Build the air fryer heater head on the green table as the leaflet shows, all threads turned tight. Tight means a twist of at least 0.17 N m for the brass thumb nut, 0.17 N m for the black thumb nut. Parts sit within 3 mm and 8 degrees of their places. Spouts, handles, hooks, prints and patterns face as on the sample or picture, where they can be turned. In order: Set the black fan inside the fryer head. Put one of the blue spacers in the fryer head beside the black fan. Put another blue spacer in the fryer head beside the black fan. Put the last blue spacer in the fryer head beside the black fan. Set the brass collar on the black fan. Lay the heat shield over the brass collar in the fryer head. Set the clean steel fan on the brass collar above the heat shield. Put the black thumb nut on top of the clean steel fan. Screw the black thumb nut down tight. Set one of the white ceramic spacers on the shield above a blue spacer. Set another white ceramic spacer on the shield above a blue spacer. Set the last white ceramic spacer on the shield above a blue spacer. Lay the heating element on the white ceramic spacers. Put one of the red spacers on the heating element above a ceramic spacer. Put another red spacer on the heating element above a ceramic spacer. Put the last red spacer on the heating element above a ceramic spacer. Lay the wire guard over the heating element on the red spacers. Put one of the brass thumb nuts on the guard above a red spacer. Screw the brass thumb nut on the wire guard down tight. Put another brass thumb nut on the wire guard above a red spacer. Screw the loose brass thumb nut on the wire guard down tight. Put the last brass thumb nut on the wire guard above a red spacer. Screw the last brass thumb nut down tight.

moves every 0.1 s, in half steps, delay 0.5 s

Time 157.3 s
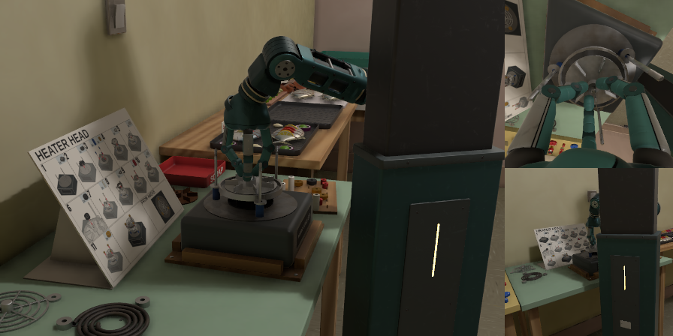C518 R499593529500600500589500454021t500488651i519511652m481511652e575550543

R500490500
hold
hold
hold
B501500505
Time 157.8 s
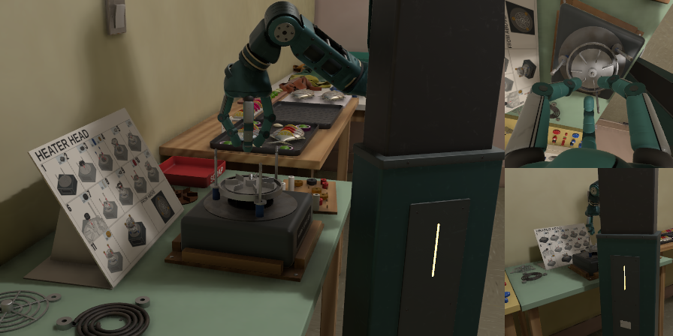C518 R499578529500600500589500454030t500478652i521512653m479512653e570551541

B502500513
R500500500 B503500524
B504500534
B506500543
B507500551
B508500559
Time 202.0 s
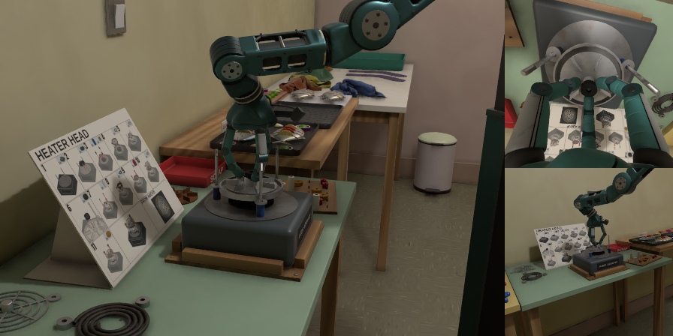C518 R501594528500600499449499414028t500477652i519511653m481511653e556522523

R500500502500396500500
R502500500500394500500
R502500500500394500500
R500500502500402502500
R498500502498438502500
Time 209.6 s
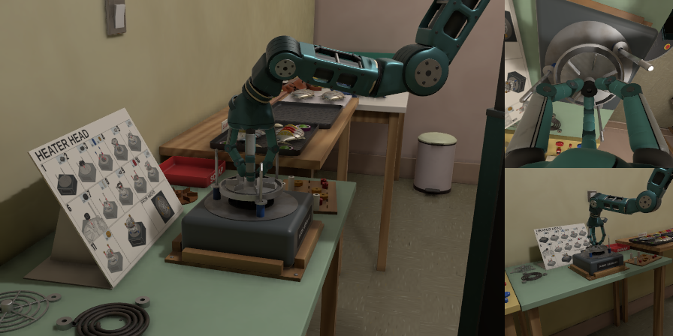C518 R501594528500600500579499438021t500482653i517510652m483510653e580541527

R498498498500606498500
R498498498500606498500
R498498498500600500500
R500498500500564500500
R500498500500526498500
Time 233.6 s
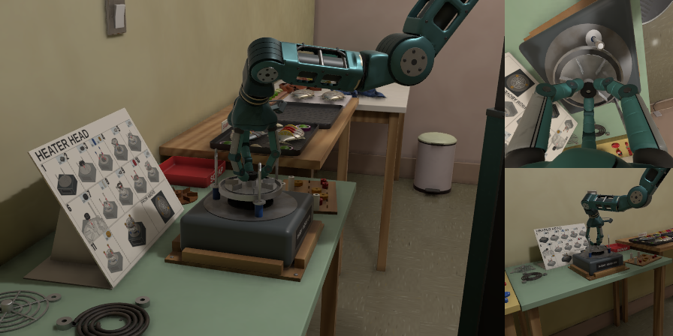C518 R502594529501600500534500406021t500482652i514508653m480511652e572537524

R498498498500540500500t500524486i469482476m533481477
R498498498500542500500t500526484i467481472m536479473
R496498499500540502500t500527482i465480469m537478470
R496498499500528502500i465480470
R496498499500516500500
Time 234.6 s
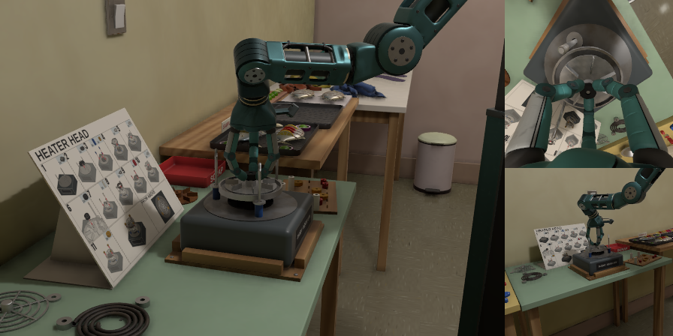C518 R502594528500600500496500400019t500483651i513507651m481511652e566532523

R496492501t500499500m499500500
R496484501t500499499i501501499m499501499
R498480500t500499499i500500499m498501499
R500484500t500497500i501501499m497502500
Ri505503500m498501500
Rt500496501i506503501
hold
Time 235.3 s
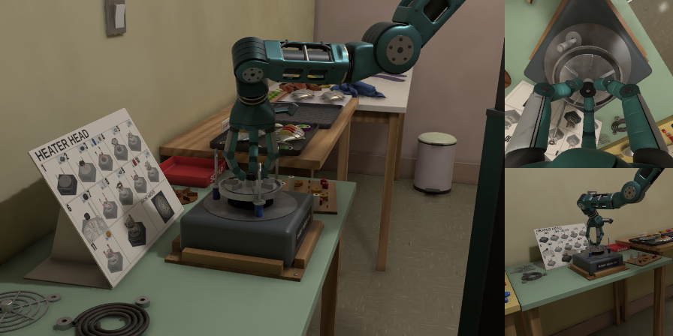C518 R502594528501600500494500400024t500480652i516509653m480511653e565531523

Rm500500501
Rt500498500
R498500500
hold
hold
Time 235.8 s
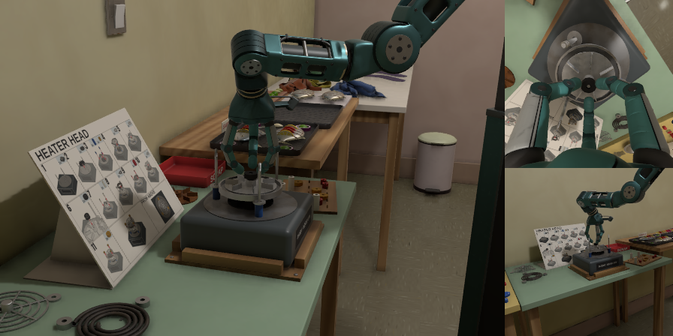C518 R501591528500600500493500400030t500477652i519511652m478513652e565531523

Rt500500501
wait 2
R501482510t500505500i496498500m505497500
R501466522t500505498i494497498m506496498
R501458546t500515494i482489491m519489491
R504458570500498500500t500502499i498499499m503498499
R513466587t500509497i489494495m511493495
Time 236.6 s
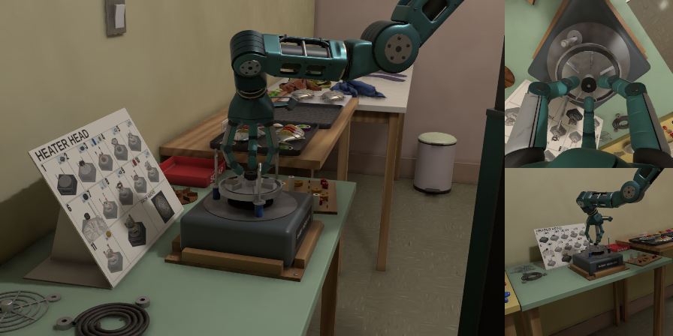C518 R501591528501600500493500400034t500474653i521512652m478513653e564531523

R526482591t500494504i508505505m492505505
R543506585m493504503
R557528572502498500500t500494503
R567546557
R569556544
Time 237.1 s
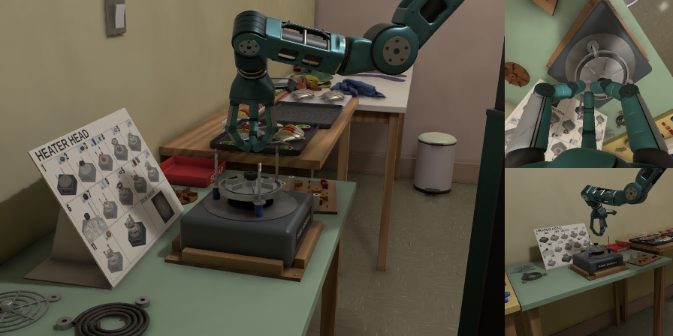C518 R501583537500600499493499400008t500485649i510506648m490506648e565532527

R570562538500498500500
R570564538
R570562538
R570562536
R563560533
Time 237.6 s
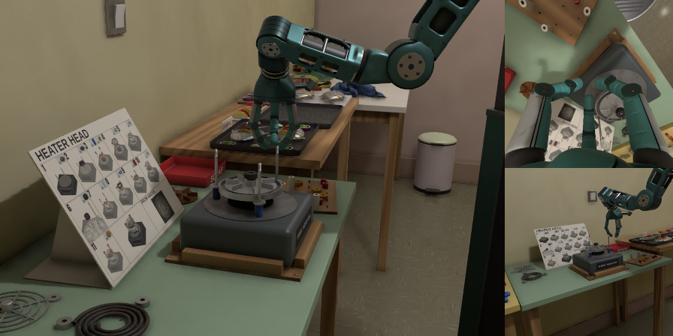C518 R515588559500600500495500400024t500480653i517510653m482510652e577540536

R553556529
R535546519
R518536510502498500500
R505520503
hold
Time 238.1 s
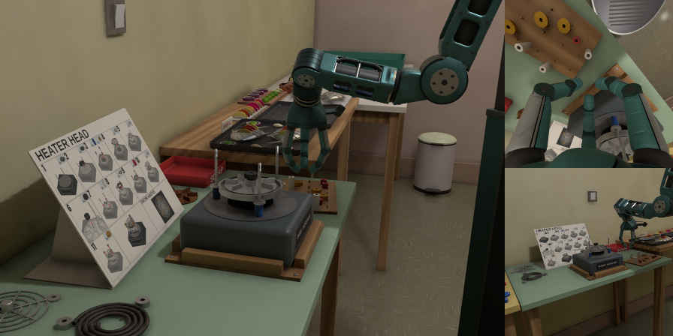C518 R534604569501600499496499400024t500480653i518510653m482510652e596548538

hold
hold
hold
R500512500
R500528500
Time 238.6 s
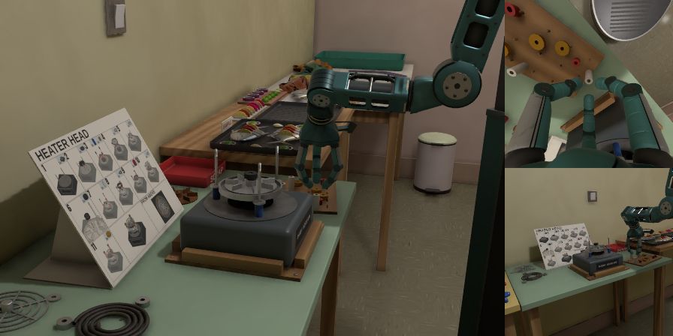C518 R540614572500600500496500400024t500480653i518510653m482510652e603549538

R500536500
R500536500
R500532500
R500526500
R500514500
hold
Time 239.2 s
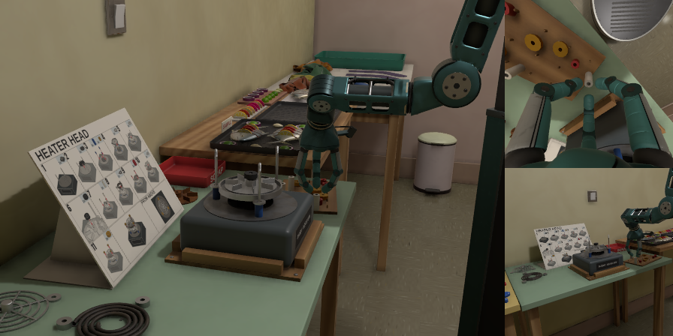C518 R540616572501600500496500400024t500480653i518510653m482510652e602549538

hold
Rt500503500i497498500m502499500
Rt500506500i495497500m504498500
hold
Rt500506500i495497500m504498500
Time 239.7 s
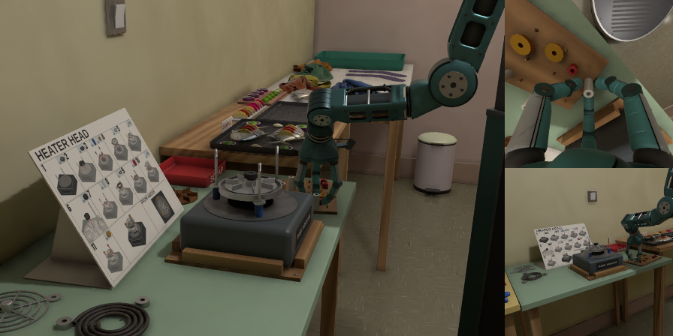C518 R540624572500600500496500400024t500480653i518510653m482510652e601549538

Rt500506500i495497500m504498500
Rt500506500i495497500m504498500
Rt500503498i496498497m503498498
Rt500506496i491495494m509495495
Rt500510493i486492490m514492491
Rt500511494i486492491
R500496500
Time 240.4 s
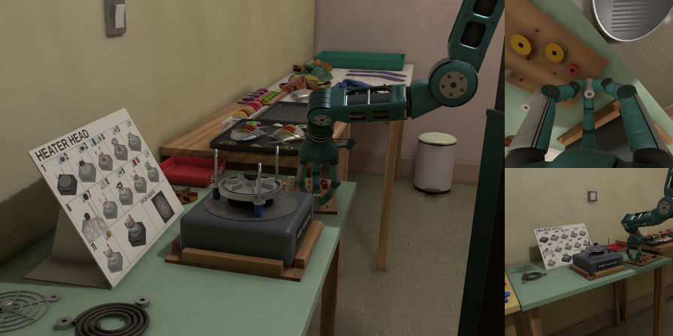C518 R540624572500600500496500400012t500487653i512507653m486508653e601549538

R500480500500498500500
R498460498500492500500
R493440495500482500500
R489428492500472500500
R478424485500466500500
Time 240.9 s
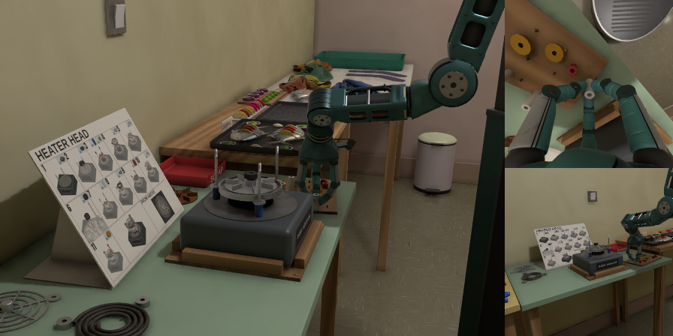C518 R540624572500600500496500400009t500488652i511506652m487507652e601549538

R469426478498464500500
R457430470498464500500
R448436465500464500500
R442444460500464500500
R435448455500464500500
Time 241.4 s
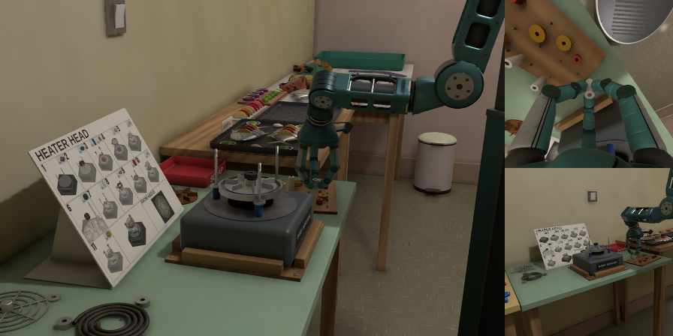C518 R539612571500600500508500400009t500488652i511506652m487507652e604550537

R430452452500464500500
R426454448498464500500
R426456448498464500500
R426456448500464500500
R426456448500464500500
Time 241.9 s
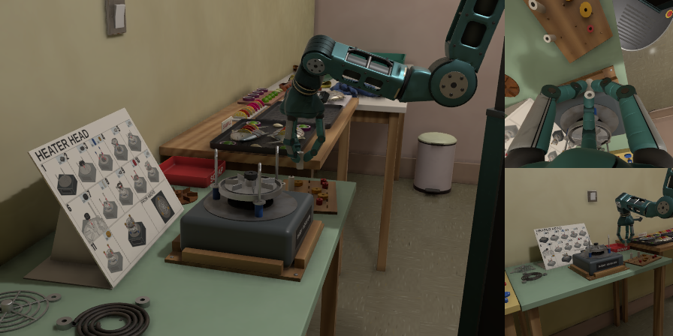C518 R527594563500600500541500409009t500488652i511506652m487507652e598548537

R426454448498464500500
R426454448498462500500
R426456448498464502500
R433464453500466502500
R444476462500470502500
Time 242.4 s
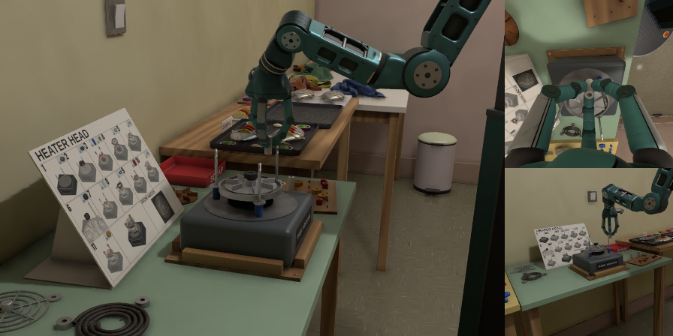C518 R508582550501600500568500427009t500488652i511506652m487507652e583543535

R464494473498476500500
R480508485498482500500
R493510495
hold
R500500502500500502500
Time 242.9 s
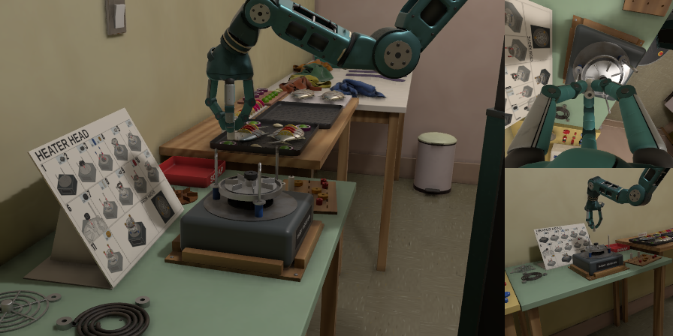C518 R490572538501600500587499450009t500488652i511506652m487507652e567533531

hold
hold
R499508504
R497518507i486493492
R497522507i486493492
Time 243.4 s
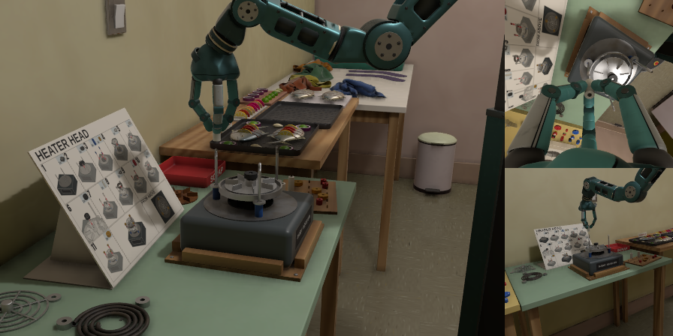C518 R483571533501600500594499465009t500488652i511506652m487507652e563530530

R498518502i486493492
R500514500i486493492
R502512498i486493492
R502512500i486493492
R500510500i486494492m514493492
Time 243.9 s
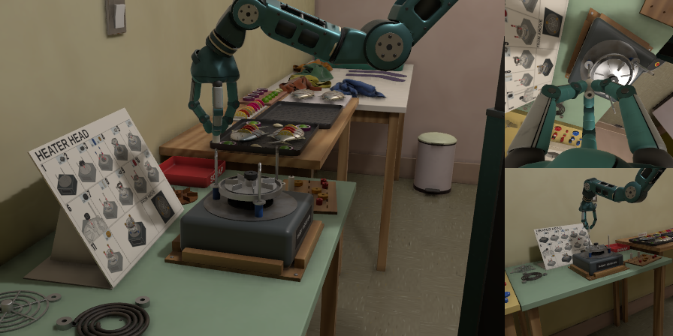C518 R483573534500600500594500466009t500488652i511506652m487507652e563531531

R500506500i486494492m514493492
R500502500i486494492m514493492
Ri486494492m514493492
Ri486494492m514493492
R500502500i486494492m514493492
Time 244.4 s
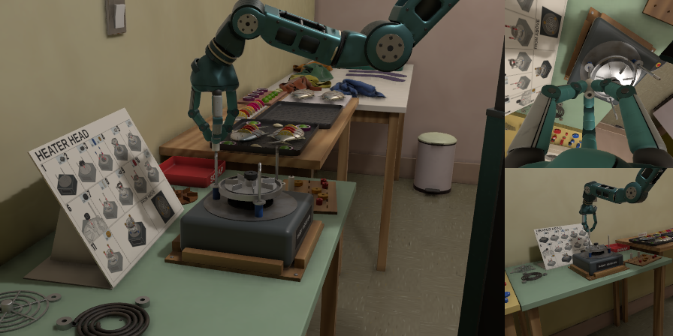C518 R483577534500600500594500466009t500488652i511506652m487507652e564531531

R500522500i486494492m514493492
R500544500i486494492m514493492
R500560500i486494492m514493492
R500566500i486494492m514493492
R500558500i486494492m514493492
R502544500i486494492m514493492
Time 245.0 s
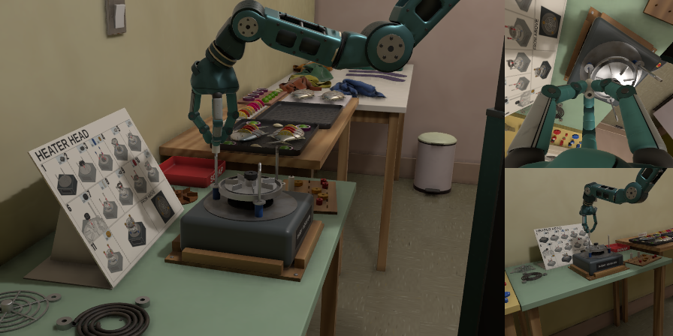C518 R483578534500600500594500466009t500488652i511506652m487507652e564531531

R500522500i486494492m514493492
R500508500i486494492m514493492
Ri486494492m514493492
Ri486494492m514493492
Rt500507497i489495495m510495495
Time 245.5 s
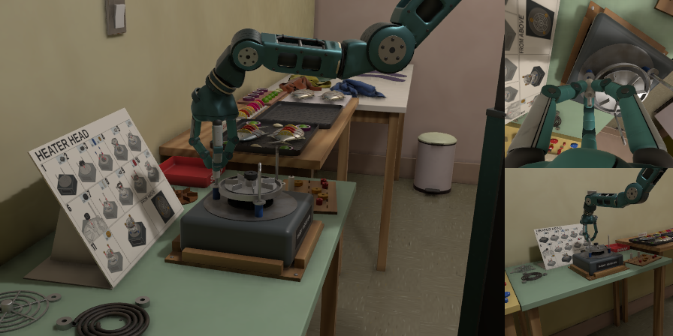C518 R483592534501600500594499466009t500488652i511506652m487507652e565532531

Rt500502499i496498498m504498498
R500498500t500499500i501500500m499500500
R500496500t500499500i501501500m499501500
R500492500t500498500i501501500m499501500
R500478500t500498500i502501500m498501500
R502462500t500494500i504502500m496502500
R500438500m496502500
R502422502i503502500m498501500
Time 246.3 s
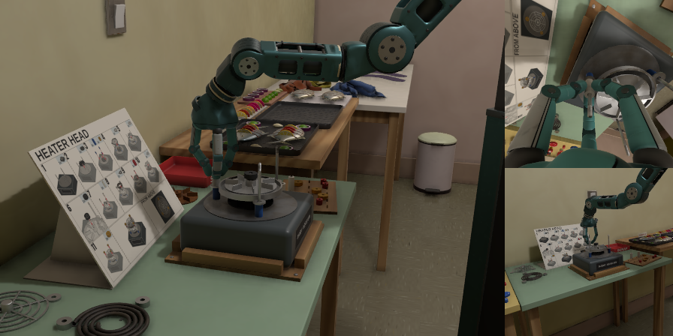C518 R483595534500600500594500465012t500487652i512507653m487508652e565532531

R508426511500506500500
R516450524500512498500
R529486544500516498500
R540518563500516500500
R547540572500516500500
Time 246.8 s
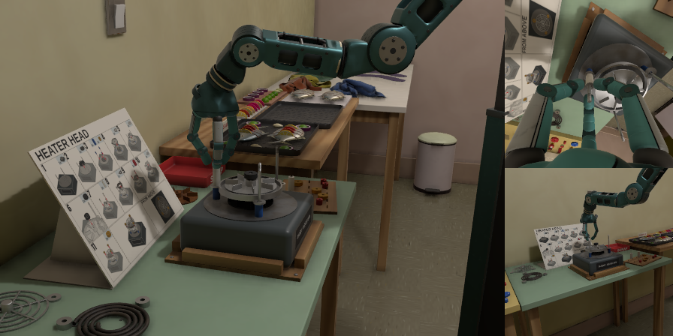C518 R483587534500600500594500465021t500482653i516509653m483510652e565532531

R549548576500516500500
R552550577500516498500
R552550577500514500500
R550550578502514500500
R550550578502516500500
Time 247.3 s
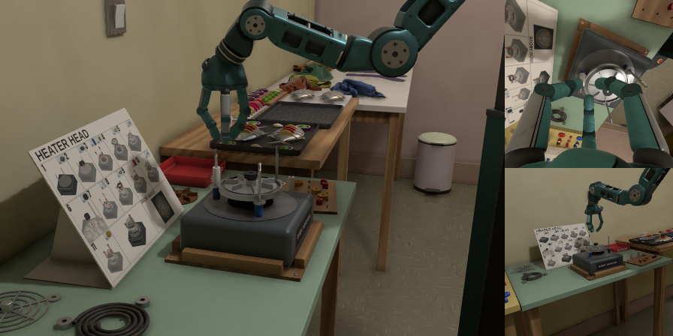C518 R488578543500600500590500456023t500480653i517510653m482510652e569535534

R552550577500516500500
R552548577500516500500
R550548578502516500500
R549548576502516500500
R544548568500514500500
